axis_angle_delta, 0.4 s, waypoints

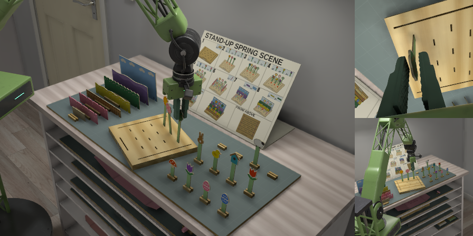R 812 120 118, -4 -4 -100, -71 -70 5, 16. Base. Camera 1149 -917 806, -27 80 -53, 95 32 1

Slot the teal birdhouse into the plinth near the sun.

position: 2.7 -1.4 4.7; rotation: -0.75 -0.63 -0.21 0.1
base: 0.0 0.0 0.0
